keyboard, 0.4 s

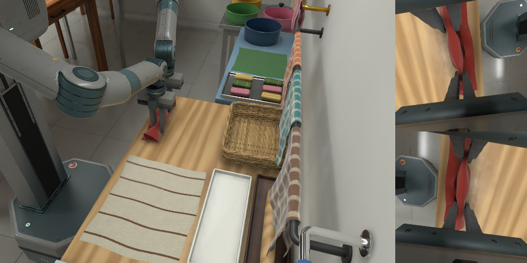R -127 779 885, 0 100 0, 97 0 -25, 20. L -103 780 1014, 0 100 0, -97 0 24, 9. Base. Camera 1616, 2 67 75, 100 -3 0

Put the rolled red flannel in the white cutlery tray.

R> a1 r13 w1 x6 L> d1 r14 x3
